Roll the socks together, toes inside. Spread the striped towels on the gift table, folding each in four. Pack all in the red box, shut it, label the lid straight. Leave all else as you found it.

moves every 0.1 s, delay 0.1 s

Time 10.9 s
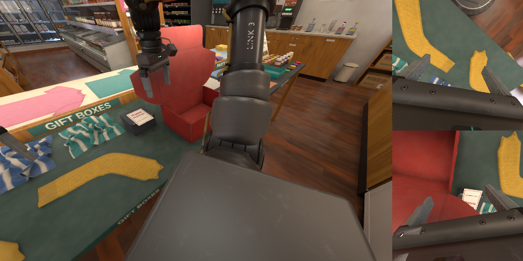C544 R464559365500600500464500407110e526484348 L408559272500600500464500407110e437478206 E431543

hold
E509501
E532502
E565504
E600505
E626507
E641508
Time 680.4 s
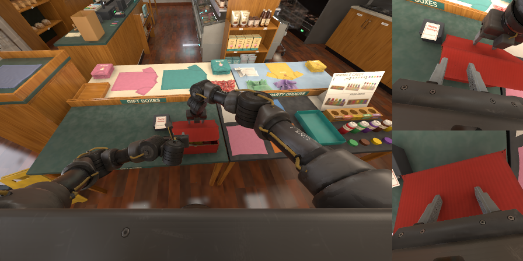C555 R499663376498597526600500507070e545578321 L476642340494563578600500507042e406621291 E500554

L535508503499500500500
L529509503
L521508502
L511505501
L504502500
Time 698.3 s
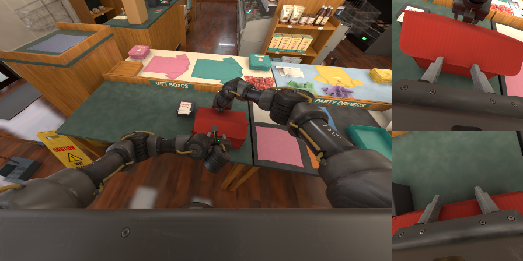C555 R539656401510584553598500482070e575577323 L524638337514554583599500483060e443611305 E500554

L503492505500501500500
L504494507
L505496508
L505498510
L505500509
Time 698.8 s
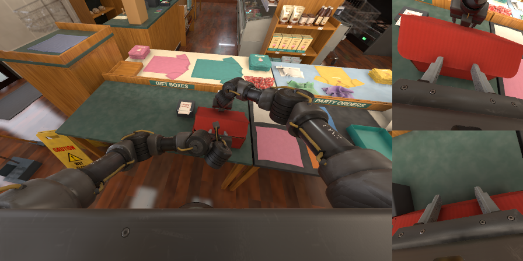C555 R539656401510585552598500482070e575577323 L526636340515555582598500482060e444611306 E500554

L504505507
L503508506
L502509506501500500500
L502509507502500499500
L502508507503500499500
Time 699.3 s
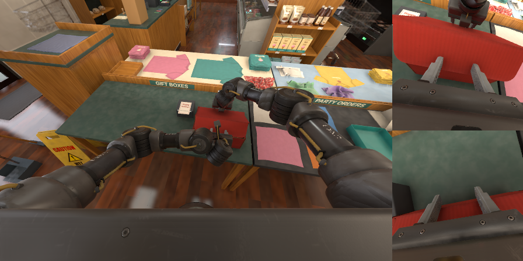C555 R539656401510585552598500482070e575577323 L528638343515554583598500482060e445607308 E500554

L501507508503500499500
L501507508503500500500
L502506509503500500500
L502505510503501500500
L502504510
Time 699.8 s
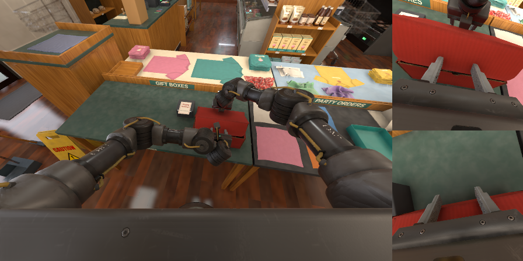C555 R539656401510584553598500482070e575577323 L528642347515549586598500482060e448599313 E500554

L501503509501500500500
L501503507501500500500
hold
L500501503
hold
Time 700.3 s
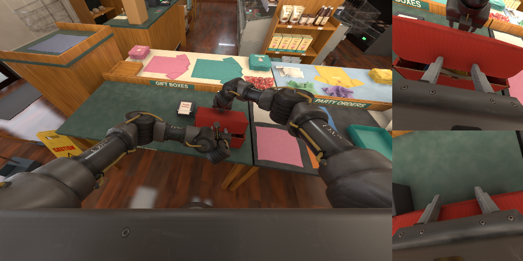C555 R539656401510584553598500482070e575577323 L529643350516547587598500482060e449595315 E500554

hold
R500501500501500500500 L500501501
R500501500502500500500 L500503501
R500501499503500499500 L500504500
R500501499504500499500 L500504500
R499501499504500499500 L500504500
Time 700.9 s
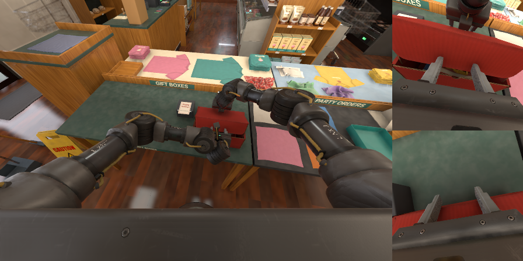C555 R539656401510583555598500482070e576577323 L529644349516547587598500482060e450595315 E500554

R499501499504500500500 L500504500
R499501499504500500500 L500504500501500499500
R499501499504500499500 L500504500
R499501499503500499500 L500503500
R499501500503500500500 L500502500
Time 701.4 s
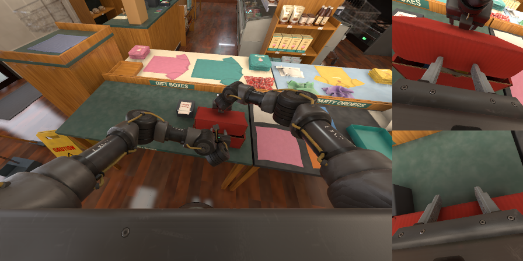C555 R539656401511580560598500482070e578578323 L529646349516546587598500482060e450594316 E500554

R500501499502500500500
hold
R500502499
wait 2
R500502500501500500500 L499501501
R500502500502500499500 L499502501
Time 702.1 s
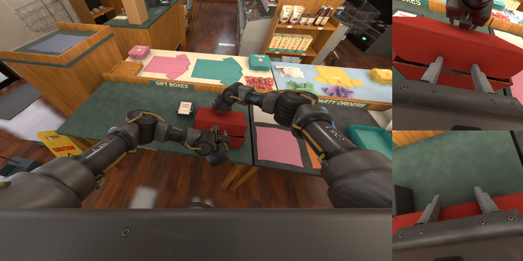C555 R539655401511578561598500482070e579578322 L529646349516546587598500482060e451594316 E500554

R500501500504500499500 L500503501
R500501500505500499500 L500503501501500500500
R500501500505500499500 L500503501
R500501500505500499500 L500503501
R500501500505500499500 L500504500
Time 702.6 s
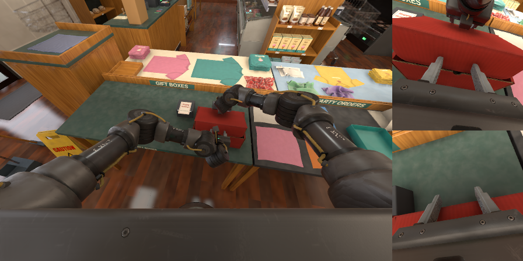C555 R539655401512575565598500482070e580579322 L529647348516545588598500482060e451593316 E500554

R500501500505500499500 L500503500501500500500
R500501500506500499500 L500503500
R500501500506500499500 L500503501501500500500
L500503501
R500502500503500499500
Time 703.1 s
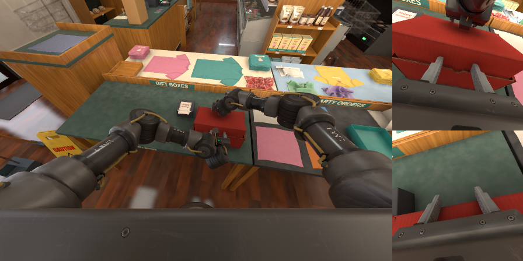C555 R539655402513569571598500482070e582580322 L528649348516544588598500482060e452593316 E500554

L500501502
R500502500
hold
hold
L499499496
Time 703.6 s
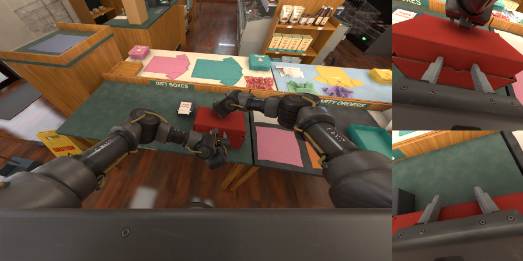C555 R539654402513567573598500482070e582580321 L528649348516544588598500482060e453593316 E500554

L498497491499500500500
L498492488497500500500
L498486489496500501500
L498481491495500501500
L499477494494500501500
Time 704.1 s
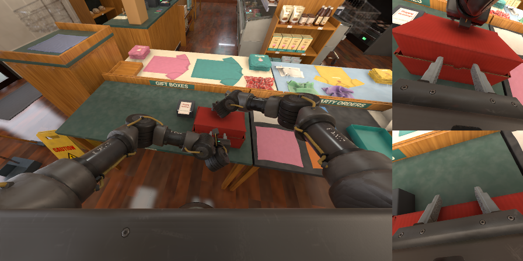C555 R539654402513567573598500482070e582580321 L528645343516548586598500482060e449597314 E500554

L500476501494500501500
L501476506494500501500
L502481511494500501500
L502487514494500501500
L503493519495500501500
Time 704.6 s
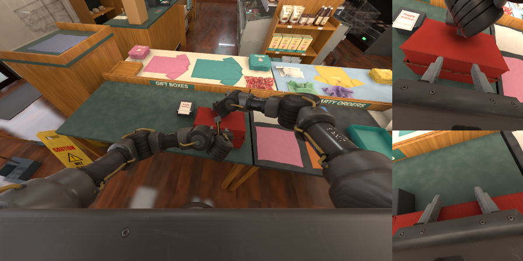C555 R539654402513567573598500482070e582580321 L528635344515557581598500482060e445610306 E500554

L504498522497500501500
L505503523498500500500
L504506520
L502509515
L501509510500500500500
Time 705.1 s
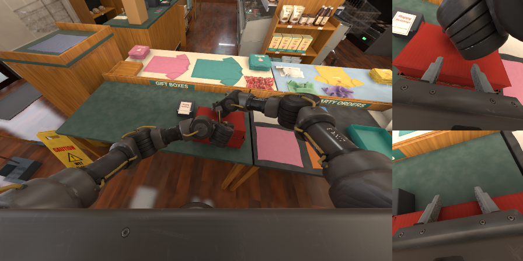C555 R539654402513567573598500482070e582580321 L530635355514561578598500482060e448609307 E500554

L501506505
hold
L500500500
hold
hold
R500502501498500500465 L500502499
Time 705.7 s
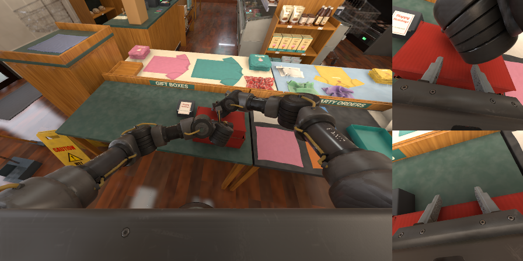C555 R539654402513567573598500482070e582580321 L530637357514561578598500482060e447606309 E500554

R500501502496500501500 L500505497
R500498503493500501500 L499508496
R501494503491500502500 L499510496
R501489502490500502500 L499510497
R502488498490500502500 L499510497
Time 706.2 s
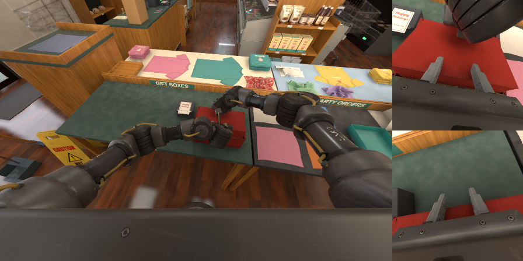C555 R539654402513572568598500482047e580578322 L530639355514561578598500482060e447606309 E500554

R504486494490500502500 L500509498
R508485491491500502500 L500508498
R510486489491500501500 L500507498
R511486489492500501500 L500506498
R509486488492500501500 L500506499
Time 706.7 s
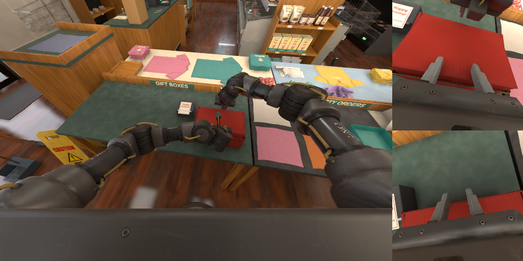C555 R542648400510583555598501482035e582573323 L530644354514561578598500482060e447605310 E500554

R509486487492500501500 L499506499
R507487487492500501500 L500506499
R508487487492500501500 L500506500
R506488486492500502500 L500506499
R506487487492501502500e505484501 L500506499
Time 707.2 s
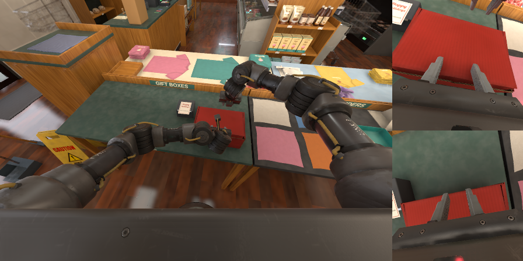C555 R546641394508589544598500482035e585567323 L530646354514561578598500482060e447604310 E500554

R505486486492500501500e503479502 L500507499
R505487486492500501500e502479502 L500507500
R503489488493500501500e502481501 L499506500
R502492492495500501500e500488501
R501496496e499494501 L500502499
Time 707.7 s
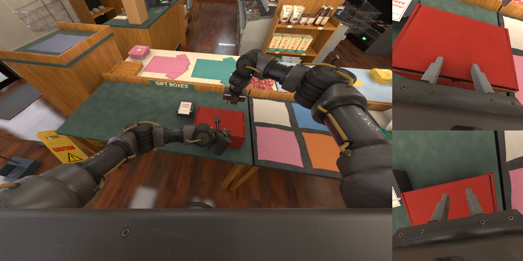C555 R549634386505595531598500482035e588559324 L530650354514561578598500482060e447604311 E500554

Re499496501
hold
hold
hold
hold
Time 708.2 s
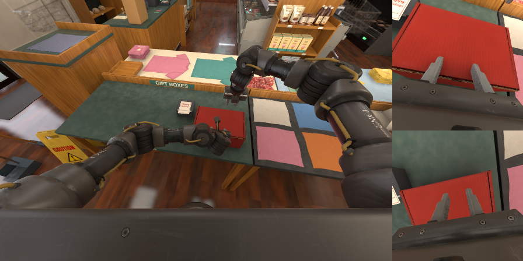C555 R549633385505596529598500482035e588556324 L529649353514561578598500482060e447604310 E500554

L500501500
L500502500
L500503500
L500503500
L500503500
L500503500
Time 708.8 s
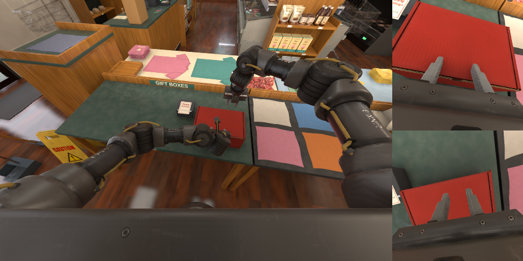C555 R549633385505596529598500482035e588556324 L529650353514561578598500482060e447604310 E500554

L500502500
L500502500
hold
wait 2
L499498500
L498495499
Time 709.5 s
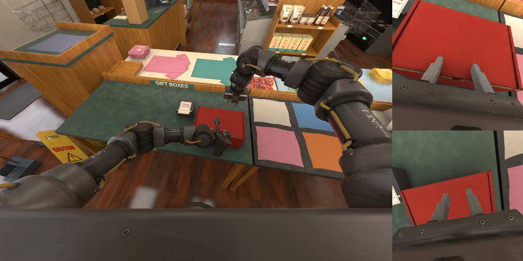C555 R549633385505596529598500482035e588556324 L529651353514561578598500482060e447603311 E500554

L497491499501500500500
L497490499502500500500
L496489499502500500500
L496489499502500500500
L497491499
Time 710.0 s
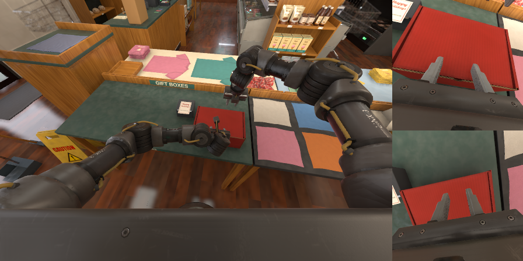C555 R549633385505596529598500482035e588556324 L528648353515560579598500482060e445603311 E500554

L498494499
L499497499
hold
hold
hold
L493496502501498496472
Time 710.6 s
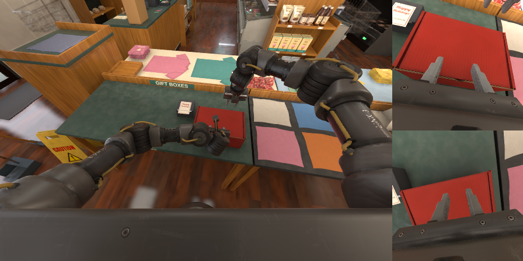C555 R549633385505596529598500482035e588556324 L527645353514559579598500482060e444604311 E500554

L486493504501497492500
L477490507501495487500
L471490508501494484500
L469490509501493483500
L470491510501494483500
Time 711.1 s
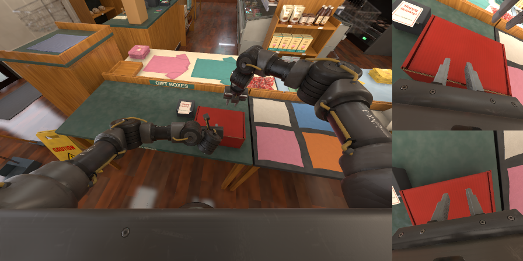C555 R549633385505596529598500482035e588556324 L519642355518555581598485488032e434600314 E500554

L472492510502494483500
L473494510502493483500
L474496510501493483500
L474498510501493483500
L474500510501493483500
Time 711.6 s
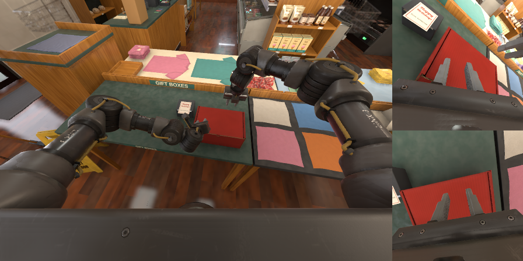C555 R549633385505596529598500482035e588556324 L507638359524548585591460497032e422581322 E500554

L474501510502494484500
L478503509502494486500
L482504508501495488500e510491503
L484506507501496489500e488524494
L479507509502495488500e480540490
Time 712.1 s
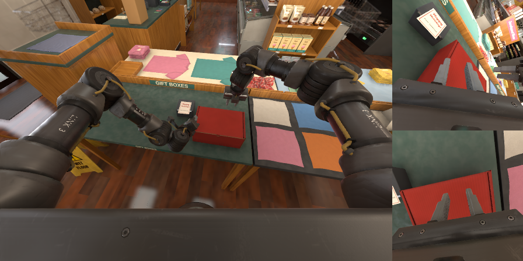C555 R549633385505596529598500482035e587556324 L494639364527538589576435505032e427564326 E500554

L474509512503493486500e483540489
L475511514503493484500e486536488
L478513514503493483500e485537486
L481513513503493483500e484539483
L483514513503493483500e486539481
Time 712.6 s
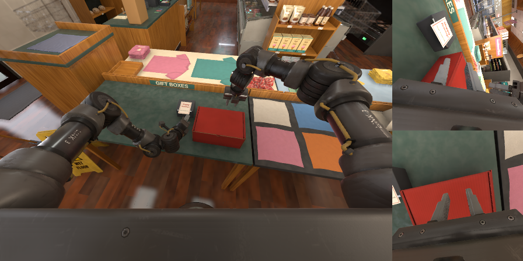C555 R549633385505596529598500482035e588556324 L485643369526530592559420509032e418582320 E500554

L485514513503493483500e489538479
L488515513503493483500e494537479
L492516515503493483500e498536479
L495518517503493483500e504536478
L497520520502493483500e509536477
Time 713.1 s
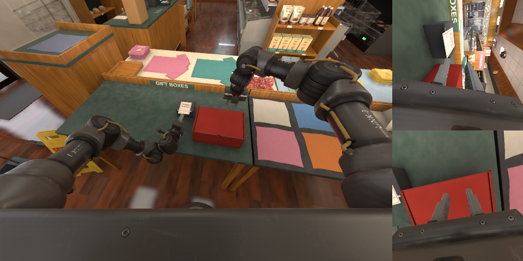C555 R549633385505596529598500482035e588556324 L477651377521517596529405511032e413600311 E500554

L498521520502493484500
L499519518502494486500
L501514513501496490500
L501509507500498494500
hold
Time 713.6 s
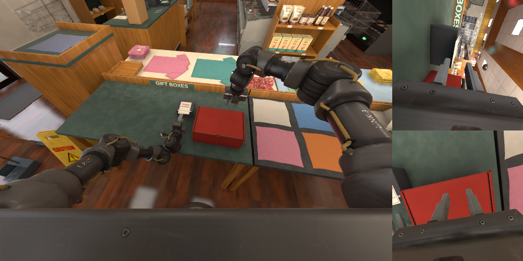C555 R549633385505596529598500482035e588556324 L476660386514509599504400509032e420614302 E500554

hold
L500499500
hold
L501500502
L501502505
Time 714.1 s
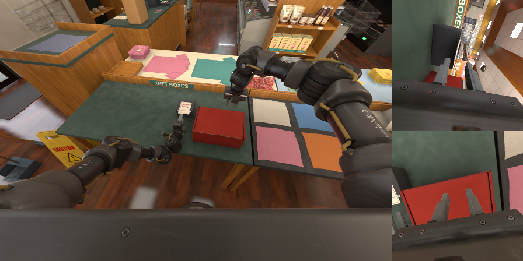C555 R549633385505596529598500482035e588556324 L476661387513509599501400509032e421615302 E500554

L501503508501500500500
L501504511
L502504514
L503504515
L502503516500500500500
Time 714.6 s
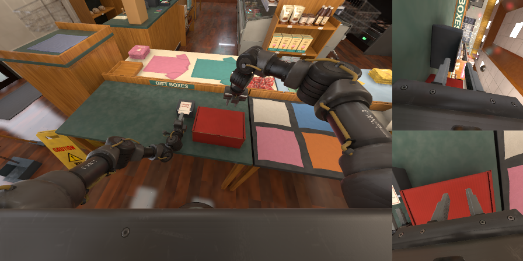C555 R549633385505596529598500482035e588556324 L477662391513508599501400508032e424616301 E500554

L502502516
L502501515501500500500
L502500511
L502500507
hold
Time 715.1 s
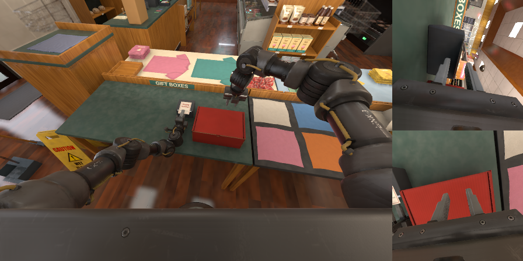C555 R549633385505596529598500482035e588556324 L478663399513507599501400507032e431617301 E500554

hold
hold
L499500500500500500495
hold
L500500500
hold
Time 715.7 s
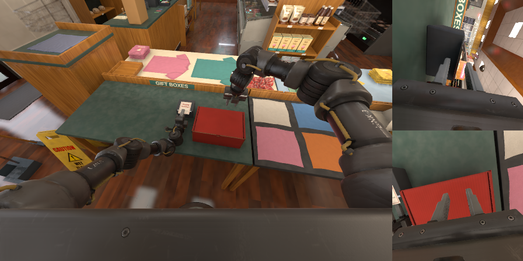C555 R549633385505596529598500482035e588556324 L478663400513507599501400507031e432617301 E500554

L500500500500500500495
hold
L500500500500500500495
hold
L500499500500500500495
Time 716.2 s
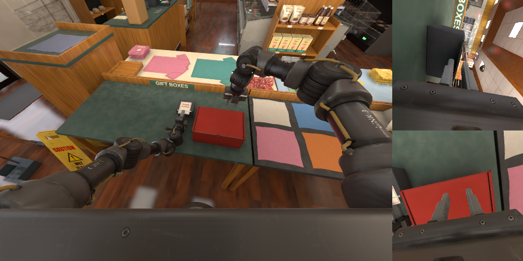C555 R549633385505596529598500482035e588556324 L478663400513507599501400507017e432617301 E500554

hold
L500499500500500500497
hold
L500500500500500500497
hold
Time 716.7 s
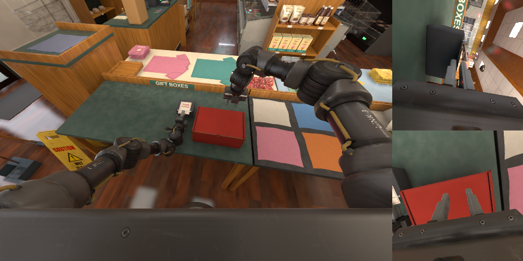C555 R549633385505596529598500482035e588556324 L478663400513507599501400507009e432616301 E500554

L500500500500500500497
hold
hold
hold
hold
